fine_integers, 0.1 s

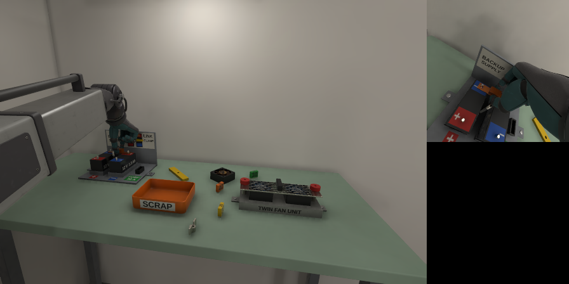R 795 289 912, -2 17 -99, 99 11 0, 0, tips 16 34 122, 16 63 122, 7 33 70, -8 29 65, -17 31 56. Base. Camera 172 -242 1157, 92 27 -27, 29 -96 2
79513,28948,91228,-20082,-22415,-1695,0,1598,3404,12168,1624,6349,12234,726,3262,6976,-753,2896,6481,-1666,3113,5647,0,0,0

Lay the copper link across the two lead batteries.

79503,28950,91226,-20083,-22413,-1696,315,1596,3034,12168,1627,6661,12334,720,3225,7021,-759,2898,6371,-1660,3110,5773,-17,6,0
